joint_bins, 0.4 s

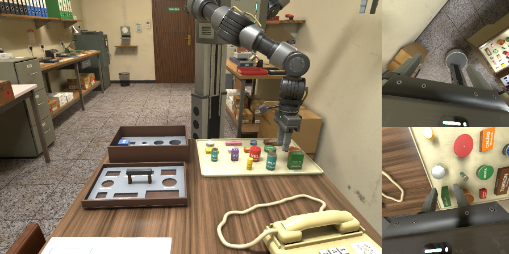R joints 74 21 -107 52 -63 2 -112, 608 -282 99, -1 0 -100, -83 56 1, 40. L joints 142 31 -140 86 -77 43 130, 539 377 567, 0 0 -100, 0 -100 0, 110. Torso joints 912. Base. Camera 1045 -1031 489, -74 56 -37, 60 80 0

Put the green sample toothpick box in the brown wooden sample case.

125 87 110 55 129 163 108 93 128 128 129 129 128 128 129 255 128 128 128 128
